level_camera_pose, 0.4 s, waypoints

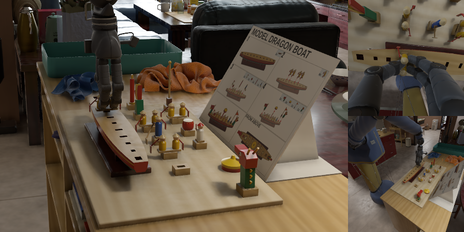R -156 416 1328, 2 100 -2, 36 -2 -93, 2, tips 0 -13 176, 15 12 178, -15 11 177. Camera 525, 1 32 95, 100 -2 0
R461604582502600498536498407002t500500500i500500500m500500500

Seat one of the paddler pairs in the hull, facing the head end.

R461603582502600498536497407000t500512494i500490496m500491496
